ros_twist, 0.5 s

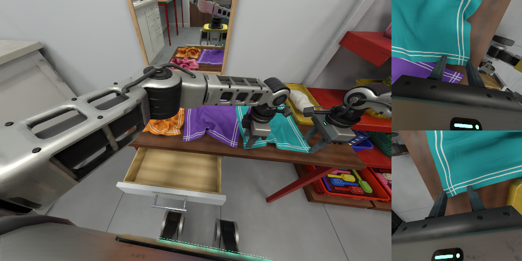R 452 -378 753, 0 0 -100, 100 2 0, 45. L 439 -147 752, 0 0 -100, -100 -3 0, 44. Base. Head 8 50. Camera 116 11 1160, 64 9 -77, 14 -99 0

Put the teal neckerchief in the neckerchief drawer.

right_twist: {linear: {x: 0.000, y: 0.002, z: -0.021}, angular: {x: 0.00, y: 0.00, z: 0.00}}
right_gripper: {position: 0.042}
left_twist: {linear: {x: 0.001, y: 0.000, z: -0.018}, angular: {x: 0.00, y: 0.00, z: 0.00}}
left_gripper: {position: 0.044}
cmd_vel: {linear: {x: 0.000, y: 0.000}, angular: {z: 0.000}}
head: {pan: 0.00, tilt: 0.00}
